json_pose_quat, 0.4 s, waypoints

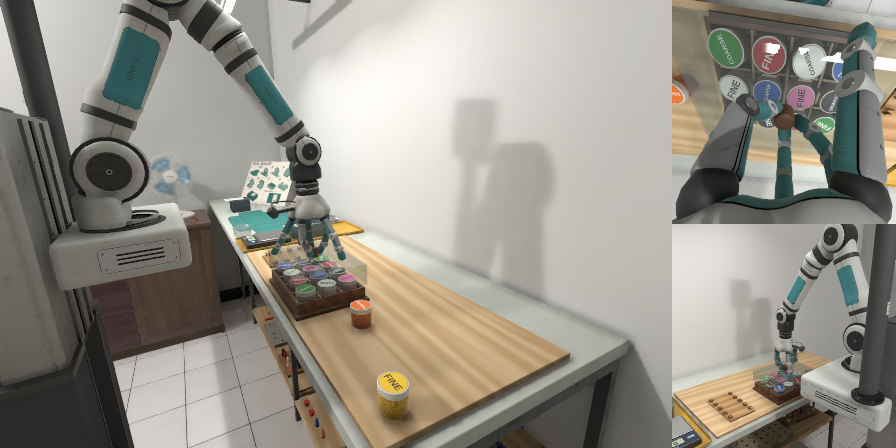R 457 -12 988, 3 -2 -100, 77 64 0, 19, tips 0 -17 146, 97 -32 142, 11 15 146, -10 15 147, -91 -30 145. Base. Camera 138 -745 1264, 45 85 -25, 88 -48 -4
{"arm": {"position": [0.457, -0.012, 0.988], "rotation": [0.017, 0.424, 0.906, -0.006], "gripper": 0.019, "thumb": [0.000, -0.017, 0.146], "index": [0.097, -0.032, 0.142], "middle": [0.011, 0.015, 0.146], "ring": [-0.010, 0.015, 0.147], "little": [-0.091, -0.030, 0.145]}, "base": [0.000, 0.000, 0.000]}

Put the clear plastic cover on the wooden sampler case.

{"arm": {"position": [0.458, -0.011, 0.979], "gripper": 0.004, "thumb": [0.000, 0.007, 0.131], "index": [0.101, -0.032, 0.140], "middle": [-0.001, -0.001, 0.134], "ring": [0.003, -0.006, 0.132]}}
